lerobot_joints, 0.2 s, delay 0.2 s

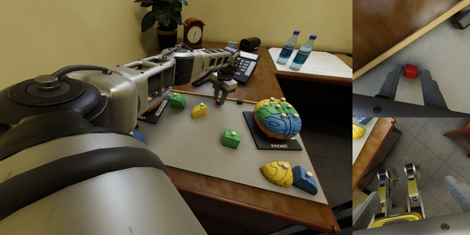R joints 136 48 -98 120 -50 98 -107, 299 -165 1103, 0 0 -100, 0 -100 0, 110. L joints 76 33 -84 29 -94 79 -11, 584 408 785, 0 0 -100, -11 -99 0, 34. Torso joints 356. Base. Head 54 45. Camera 87 66 1232, 41 58 -71, 81 -58 0
{"right_j1.pos": 135.9, "right_j2.pos": 48.2, "right_j3.pos": -97.9, "right_j4.pos": 120.4, "right_j5.pos": -50.4, "right_j6.pos": 97.7, "right_j7.pos": -107.3, "right_grip.pos": 100, "left_j1.pos": 76.1, "left_j2.pos": 32.9, "left_j3.pos": -83.9, "left_j4.pos": 29.0, "left_j5.pos": -94.5, "left_j6.pos": 79.0, "left_j7.pos": -10.6, "left_grip.pos": 31, "t1.pos": 355.9, "forward.pos": 0.0, "left.pos": 0.0, "turn_left.pos": 0.0, "pan.pos": 54.3, "tilt.pos": 44.9}

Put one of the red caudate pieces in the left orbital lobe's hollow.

{"right_j1.pos": 135.9, "right_j2.pos": 48.2, "right_j3.pos": -97.9, "right_j4.pos": 120.4, "right_j5.pos": -50.4, "right_j6.pos": 97.6, "right_j7.pos": -107.3, "right_grip.pos": 100, "left_j1.pos": 76.7, "left_j2.pos": 33.9, "left_j3.pos": -83.9, "left_j4.pos": 30.7, "left_j5.pos": -94.6, "left_j6.pos": 79.7, "left_j7.pos": -9.8, "left_grip.pos": 0, "t1.pos": 356.0, "forward.pos": -0.1, "left.pos": 0.0, "turn_left.pos": 0.0, "pan.pos": 54.3, "tilt.pos": 44.9}
